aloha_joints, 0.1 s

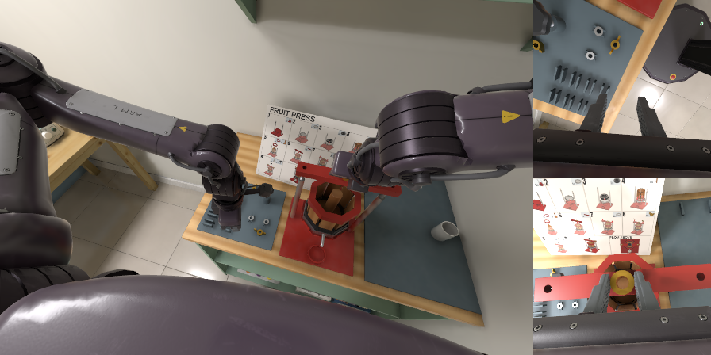R joints 130 33 -118 133 -71 -12 11, 455 -128 335, 55 -5 -84, -8 -100 0, 32. L joints 105 41 -119 130 -68 -3 100, 339 146 189, 0 0 -100, -97 -25 0, 40. Torso joints 829. Base. Head 11 54. Camera 128 14 729, 57 11 -82, 19 -98 0
[1.835, 0.715, -2.081, 2.266, -1.189, -0.058, 1.746, 0.36, 2.269, 0.579, -2.065, 2.325, -1.232, -0.211, 0.185, 0.29, 0.829, 0.000, 0.000, 0.000, 0.196, 0.950]

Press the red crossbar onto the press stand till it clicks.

[1.835, 0.715, -2.081, 2.266, -1.189, -0.059, 1.747, 0.36, 2.259, 0.579, -2.070, 2.328, -1.228, -0.225, 0.189, 0.19, 0.829, 0.000, 0.000, 0.000, 0.196, 0.950]
